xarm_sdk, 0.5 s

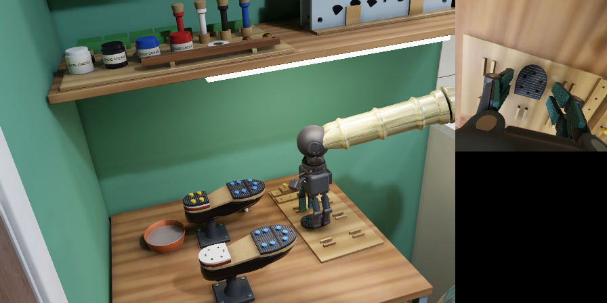R 698 17 49, 0 -1 -100, 100 2 0, 73. Base. Camera -201 464 792, 86 -20 -46, -28 -96 -10
arm.set_servo_cartesian([698.1, 16.6, 49.4, -180.0, 0.3, 91.3])
arm.set_gripper_position(554)
base.move(0.0, 0.0, 0.0)

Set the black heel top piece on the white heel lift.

arm.set_servo_cartesian([697.5, 16.3, 35.9, -180.0, 0.2, 91.8])
base.move(0.2, 0.0, 0.0)
